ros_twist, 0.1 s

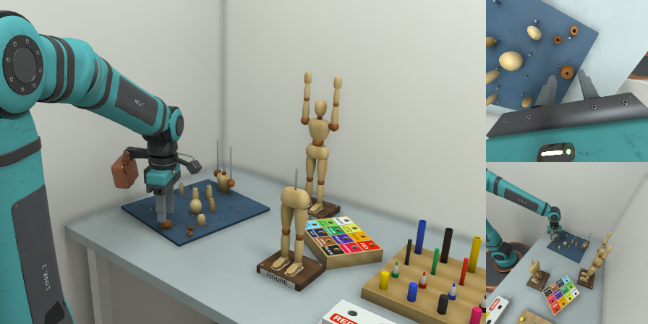R 489 212 49, 0 0 -100, -87 -50 1, 42. Camera -200 -627 577, 71 61 -34, 66 -75 2

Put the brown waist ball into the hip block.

twist: {linear: {x: -0.001, y: 0.000, z: -0.026}, angular: {x: 0.00, y: 0.00, z: 0.00}}
gripper: {position: 0.042}
